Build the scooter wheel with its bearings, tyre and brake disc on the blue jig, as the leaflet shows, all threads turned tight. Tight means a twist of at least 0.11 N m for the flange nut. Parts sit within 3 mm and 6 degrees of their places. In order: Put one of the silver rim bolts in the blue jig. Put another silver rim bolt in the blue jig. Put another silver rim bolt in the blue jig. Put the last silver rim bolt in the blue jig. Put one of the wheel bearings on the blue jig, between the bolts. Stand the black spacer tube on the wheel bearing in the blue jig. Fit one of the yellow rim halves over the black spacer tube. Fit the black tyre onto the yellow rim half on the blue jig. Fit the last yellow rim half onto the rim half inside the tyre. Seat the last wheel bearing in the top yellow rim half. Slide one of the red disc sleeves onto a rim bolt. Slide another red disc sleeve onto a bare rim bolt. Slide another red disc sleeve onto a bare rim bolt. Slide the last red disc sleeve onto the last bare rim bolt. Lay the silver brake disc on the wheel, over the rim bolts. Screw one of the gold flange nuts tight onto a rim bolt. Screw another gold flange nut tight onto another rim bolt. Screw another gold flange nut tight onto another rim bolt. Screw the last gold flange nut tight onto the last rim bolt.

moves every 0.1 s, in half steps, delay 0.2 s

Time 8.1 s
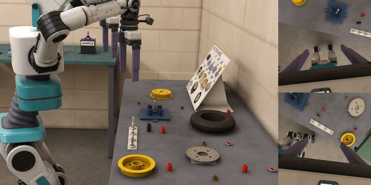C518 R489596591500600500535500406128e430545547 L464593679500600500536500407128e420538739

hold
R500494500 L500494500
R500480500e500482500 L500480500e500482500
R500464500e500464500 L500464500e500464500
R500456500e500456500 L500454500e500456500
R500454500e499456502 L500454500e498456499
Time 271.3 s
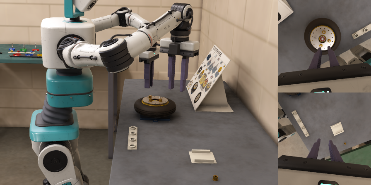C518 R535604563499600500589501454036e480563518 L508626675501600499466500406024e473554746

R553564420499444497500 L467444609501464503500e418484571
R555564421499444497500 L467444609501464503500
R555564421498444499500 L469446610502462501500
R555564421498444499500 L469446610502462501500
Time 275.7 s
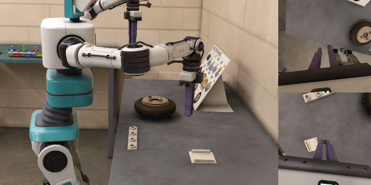C518 R545632592500600499534501594012e498567534 L489592741500600500540500408024e428553774

R471498617502452501500
R469500617502452501500
R471500617502452501500
R471500617501452498500e533494590
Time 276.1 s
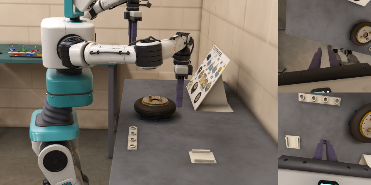C518 R538631618500600499496501600012e508565550 L489592741500600500540500408024e428553774

R471500617501450498500e527492593
R471500617503450499500e522500597
R470500618502452501500e514502601
R471500617501452498500e507500606
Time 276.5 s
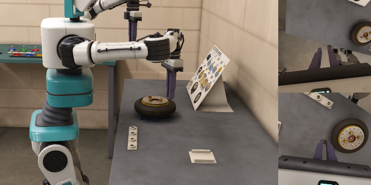C518 R532631644500600499458500591012e514564571 L489592741500600500540500408024e428553774

R472502612501454498500e498502600
R474510602503458499500e493508597
R483528568503472499500e493518560
R494540532503486499500e497522527
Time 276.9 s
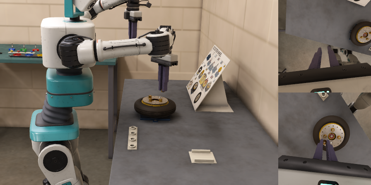C518 R525632669500600499429500571012e514565595 L489592741500600500540500408024e428553774

R499530509
hold
R500502500500500500500
R500500500
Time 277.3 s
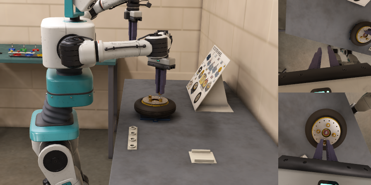C518 R524638673500600500425500566012e514568599 L489592741500600500540500408024e428553774

hold
R501508498
R501516498
R500518500
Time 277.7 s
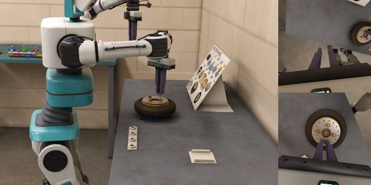C518 R524639673500600500425500566012e514569599 L489592741500600500540500408024e428553774

R500516500
R500512500
hold
hold
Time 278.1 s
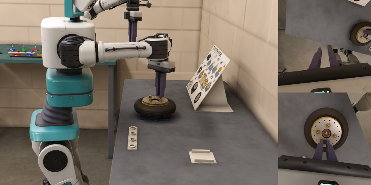C518 R524642673500600500425500566012e514570599 L489592741500600500540500408024e428553774

R500504500500548500500
R498504499500596500500e500496500
R500504500500612500500
R501504498499614502500
R501504498499616502500e500496504
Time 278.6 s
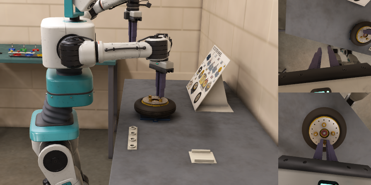C518 R524642673500600501462500593012e514570599 L489592741500600500540500408024e428553774

R499504497498616499500
R499504497498614499500
R499504497499614502500e500496504
R499504497499614502500
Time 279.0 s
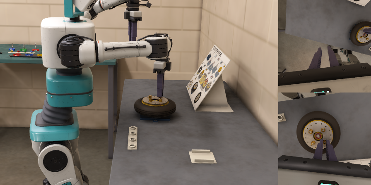C518 R524642674501600501547499588012e514569599 L489592741500600500540500408024e428553774

R499504497497614501500
R499504497499614502500e500498500
R499504497499616502500
R499504497499616502500e499492502
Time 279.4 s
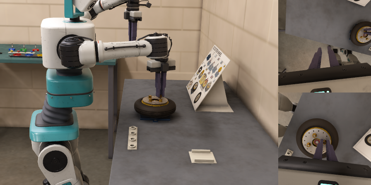C518 R524642674500600501598500521012e514568599 L489592741500600500540500408024e428553774

R498504496499614502500
R498504496499614502500
R498504496499614502500e500496504
R497504498499614502500
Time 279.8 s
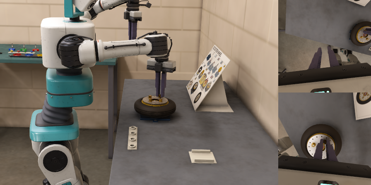C518 R524642674501600501578500438012e514567599 L489592741500600500540500408024e428553774

R497504498499612502500e498492506
R497504498499612502500
R497504498501614503500
R498504499501614503500e499494502
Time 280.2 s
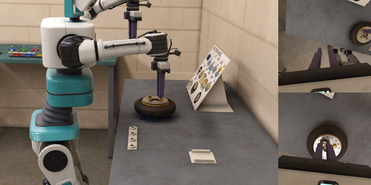C518 R524642674501600500503500400012e514565599 L489592741500600500540500408024e428553774

R498504499499614502500
R498504499499614502500e498490503
R498504499500606500510
R498504499500566500500
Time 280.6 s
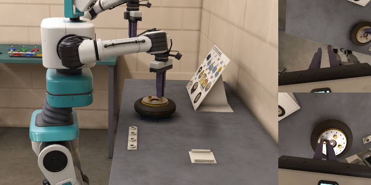C518 R524642673501600500425500433012e513563600 L489592741500600500540500408024e428553774

hold
hold
hold
hold
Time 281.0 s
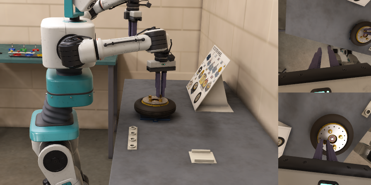C518 R524643673500600500405500468022e513563600 L489592741500600500540500408024e428553774

hold
R500500500
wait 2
R500500500500452500500
R500500500500404500500e501506498
R500500500500388500500
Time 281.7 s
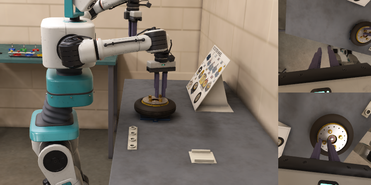C518 R524643673500600500411500454022e513564600 L489592741500600500540500408024e428553774

R500500500500388500500
R500500500500388500500e501506498
R500498500500386500500
R500498500500386500500
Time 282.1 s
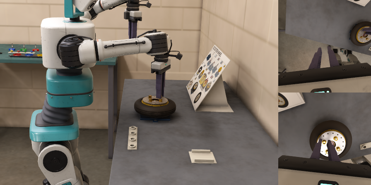C518 R524643673500600500477500403022e514565599 L489592741500600500540500408024e428553774

R500500500498386499500e500504500
R500502500498388499500
R499500502500388500500
R499500502500386500500e500504500
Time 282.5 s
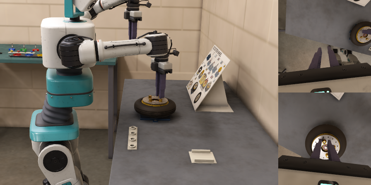C518 R524642673500600500560500420022e514567599 L489592741500600500540500408024e428553774

R501500498500386500500
R500500500500386500500
R500500500498388499500e500502504
R500500500498388499500
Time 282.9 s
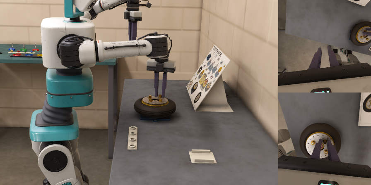C518 R524642673500600500600500495022e514569599 L489592741500600500540500408024e428553774

R500498500500386500500
R500500500500386500500e500500500
R500500500500388500500
R500498500500388500500
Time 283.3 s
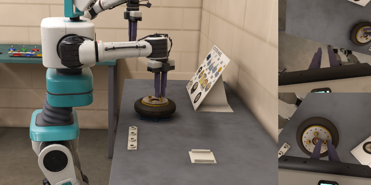C518 R524642673500600500568500573022e514569599 L489592741500600500540500408024e428553774

R500500500500386500500e500502500
R500500500500386500500
R500500500500388500500
R500500500500388500500e500500500
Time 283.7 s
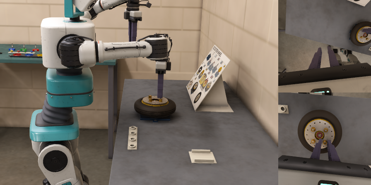C518 R524642673500600499487501599022e514570599 L489592741500600500540500408024e428553774

R500500500502394501478
R499498502502434501500
R500500500500478500500
hold
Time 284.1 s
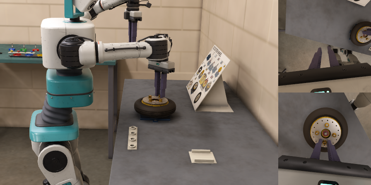C518 R524642673500600500426500567012e514570599 L489592741500600500540500408024e428553774

hold
hold
R500500500500550500500
R500502500500598500500e500496500
R500502500500612500500
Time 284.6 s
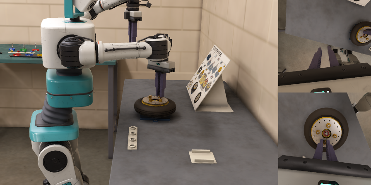C518 R524642673500600500428500570012e514571599 L489592741500600500540500408024e428553774

R501502498500612500500
R501502498498612499500e499494502
R501502498497614501500
R501502498497614501500
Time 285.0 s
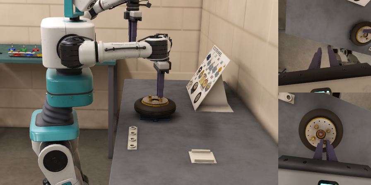C518 R524642674500600501506499600012e514570599 L489592741500600500540500408024e428553774

R501502498500614500500e500494500
R499502497500614500500
R500502496499612502500
R499502497498612503500e498492506
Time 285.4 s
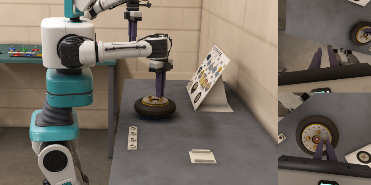C518 R524642674500600501580499559012e514569599 L489592741500600500540500408024e428553774

R499502497497614501500
R498502496497614501500
R498502496499612502500
R498502496499612502500e499492502
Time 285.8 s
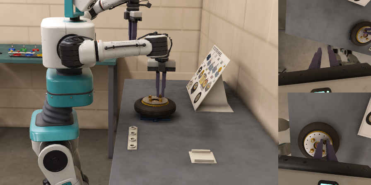C518 R524642674501600501597499477012e514568599 L489592741500600500540500408024e428553774

R498502496499614502500
R497502498499614502500
R497502498499614502500e498490503
R497502498499612502500
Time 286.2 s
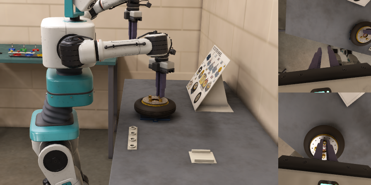C518 R525642674501600501545500411012e514567599 L489592741500600500540500408024e428553774

R497502498499612502500
R496502500499614502500e498492503
R496502500499614502500
R496502500500612500500
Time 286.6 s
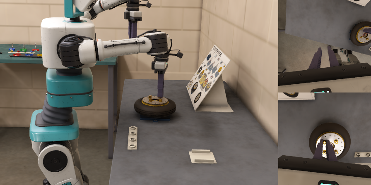C518 R525642673501600500460500408012e513564600 L489592741500600500540500408024e428553774

R497502501502604501510e499490502
R497502501502564501500
R497502501500522500500
hold
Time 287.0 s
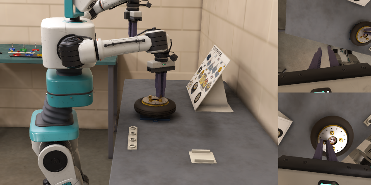C518 R524642673500600500407500464012e513563600 L489592741500600500540500408024e428553774

hold
hold
R502498501500452500500
R502498501500402500500
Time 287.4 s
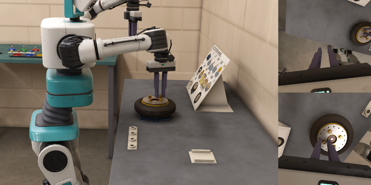C518 R524643673500600500405500468022e513563600 L489592741500600500540500408024e428553774

R500500500500388500500e502508501
R498500499500388500500
R500500500500386500500
R500500500500386500500e501506506
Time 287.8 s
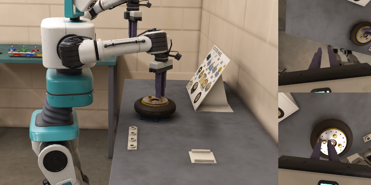C518 R524642673500600500457501410022e514565599 L489592741500600500540500408024e428553774

R500500500498388499500
R500500500498386499500
R500500500500386500500e501506503
R500500500500388500500
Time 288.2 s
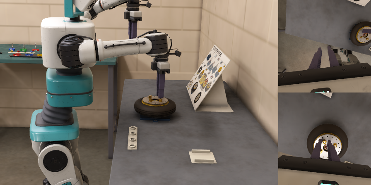C518 R524642673500600500542500409022e514567599 L489592741500600500540500408024e428553774

R500500500500388500500
R500500500500386500500e501504503
R501500498500386500500
R500500500500386500500
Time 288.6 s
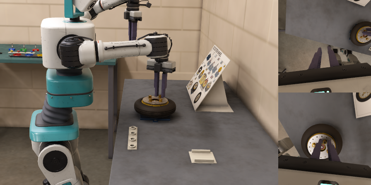C518 R524642673500600500596500474022e514568599 L489592741500600500540500408024e428553774

R500500500500388500500e500502500
R500500500501388498500
R500500500501386498500
R500500500500386500500e500504500
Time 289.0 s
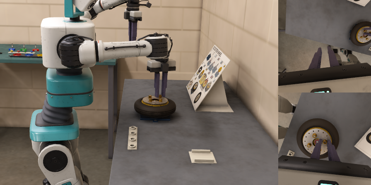C518 R524642673500600500582500557022e514569599 L489592741500600500540500408024e428553774

R500498500500388500500
R500500500500388500500
R500500500500386500500e500500504
R500500500501386498500
